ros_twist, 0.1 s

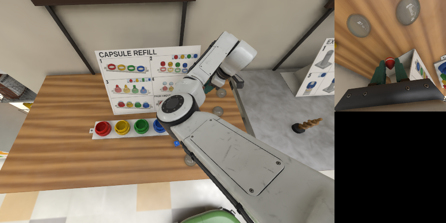R 853 -118 80, 19 23 -96, -79 61 -1, 27. Base. Head -15 62. Camera 505 178 608, 45 -12 -88, -26 -97 0

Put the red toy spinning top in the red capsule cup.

twist: {linear: {x: -0.213, y: -0.022, z: 0.059}, angular: {x: 0.01, y: 0.03, z: -0.35}}
gripper: {position: 0.021}
cmd_vel: {linear: {x: 0.000, y: 0.000}, angular: {z: 0.00}}
head: {pan: 0.00, tilt: 0.00}
